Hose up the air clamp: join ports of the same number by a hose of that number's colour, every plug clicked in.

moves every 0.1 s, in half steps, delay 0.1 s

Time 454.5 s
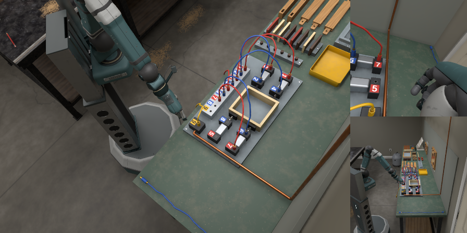C560 R459768401518597518536510407038t515511613i515583613m507544574e396650462

R436522416500496522500
R435530419501498518500
R434538423502500514500
R436544428502502513500
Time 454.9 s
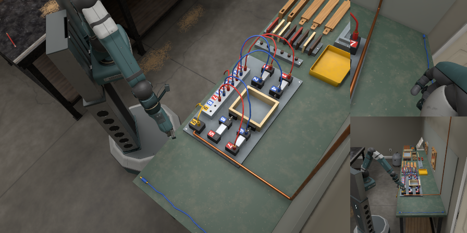C560 R445775384503598519536517408038t515511613i515583613m507544574e397655450

R437550432500504510500
R437554434501506508500
R436556436501508506500
R438558438501508504500
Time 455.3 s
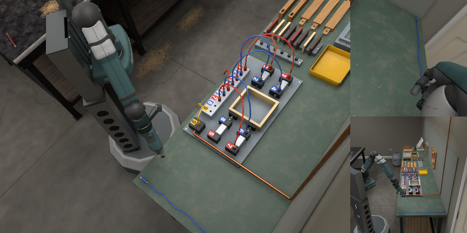C560 R431786369498598521531521407038t515511613i515583613m507544574e397662437

R437560440499508504500
R439558441499508504500
R443554443501506504500
R448548450501504504500
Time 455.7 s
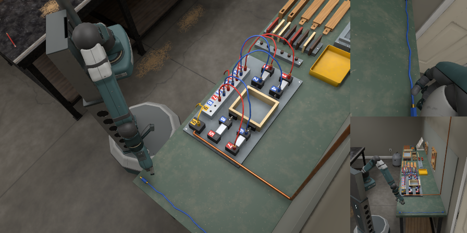C560 R420797358496597522525522406038t515511613i515583613m507544574e396670427

R460538462
R472526475500502502500
R484512487
hold
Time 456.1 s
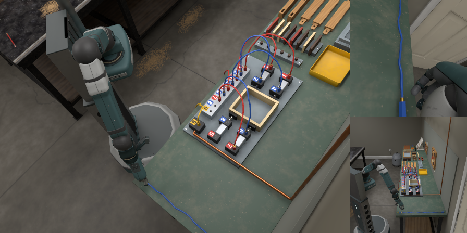C560 R413805351494597523523524406038t515511613i515583613m507544574e393678418

R498500500
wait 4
R502500502
hold
hold
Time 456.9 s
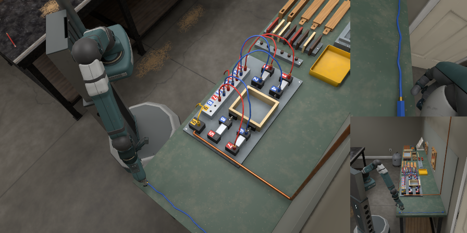C560 R413805351494597523523523406038t515511613i515583613m507544574e393678418

hold
R514508488500498500500
R529516475500496500500
R543524465498494500500
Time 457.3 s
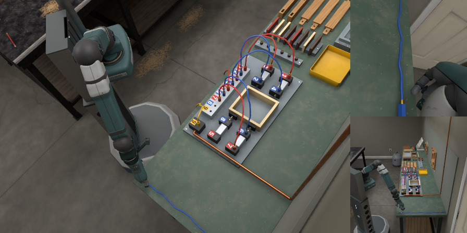C560 R416807348494597523524524406038t515511613i515583613m507544574e394681417

R550530460498494500500
R545530465498494500500
R533528473
R519524485
